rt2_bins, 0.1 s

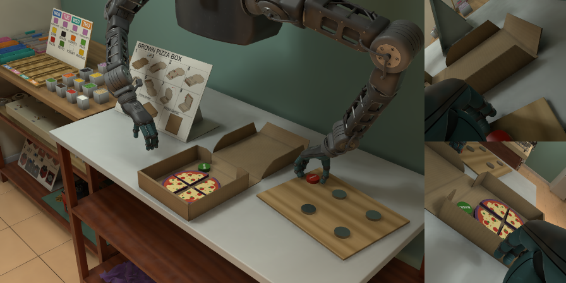R 211 -161 948, 0 1 -100, 2 100 1, 88, tips 15 -5 125, 21 98 125, 4 98 125, -12 99 121. L -91 323 884, -1 0 -100, 1 100 0, 65, tips 15 -11 124, 21 -99 126, 4 -82 125, -13 -82 121. Base. Camera 1133 1084 1793, -62 -62 -49, -71 71 0

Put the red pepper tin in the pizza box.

0 128 128 128 128 128 128 20 128 128 128 128 128 128 128 128 128 128 128 128 128 128 128 128 128 128 98 128 127 128 128 128 128 128 129 128 128 129 128 128 128 128
